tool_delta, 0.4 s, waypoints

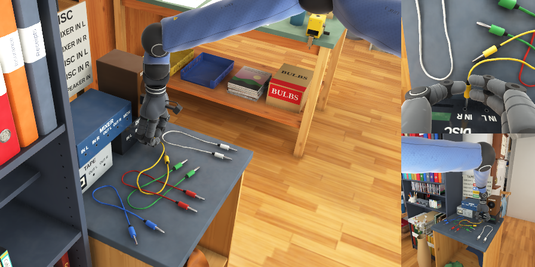R -93 840 1088, -3 100 2, -43 0 -90, 4, tips 0 -15 158, 15 10 160, -15 13 161. Base. Camera 873, 4 60 80, 100 -7 0

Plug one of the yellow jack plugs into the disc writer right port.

R490499500500499501496t500518488i500486491m500483490 B500500500
